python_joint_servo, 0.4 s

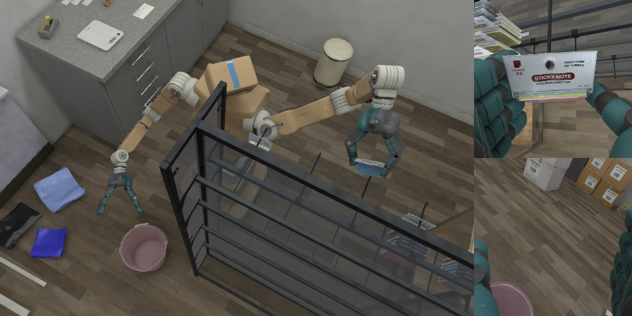R joints 6 31 98 85 -35 12, 630 -263 753, 81 54 -23, 59 -72 38, 156, tips 0 -96 181, 43 93 184, 14 93 184, -14 93 184, -43 93 184. L joints 49 142 61 -68 110 -119, 235 623 1446, 60 31 -74, 2 -93 -37, 75, tips 0 52 180, 43 -48 183, 14 -48 183, -14 -49 183, -43 -48 183. Torso joints 358. Camera 895 418 2385, -44 -17 -88, -46 88 6
right.servo_j([0.104, 0.549, 1.705, 1.491, -0.605, 0.209])
right.gripper.move(0.156)
right.move_thumb(0.000, -0.096, 0.181)
right.move_index(0.043, 0.093, 0.184)
right.move_middle(0.014, 0.093, 0.184)
right.move_ring(-0.014, 0.093, 0.184)
right.move_little(-0.043, 0.093, 0.184)
left.servo_j([0.854, 2.471, 1.066, -1.181, 1.927, -2.069])
left.gripper.move(0.075)
left.move_thumb(0.000, 0.052, 0.180)
left.move_index(0.043, -0.048, 0.183)
left.move_middle(0.014, -0.048, 0.183)
left.move_ring(-0.014, -0.049, 0.183)
left.move_little(-0.043, -0.048, 0.183)
torso.move(0.358)

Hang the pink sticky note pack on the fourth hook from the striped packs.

right.servo_j([0.105, 0.548, 1.704, 1.489, -0.606, 0.210])
left.servo_j([1.053, 2.477, 1.420, -1.111, 1.926, -1.780])
left.gripper.move(0.060)
left.move_thumb(0.000, 0.041, 0.178)
left.move_index(0.043, -0.044, 0.183)
left.move_middle(0.014, -0.044, 0.183)
left.move_ring(-0.014, -0.044, 0.183)
left.move_little(-0.043, -0.044, 0.183)
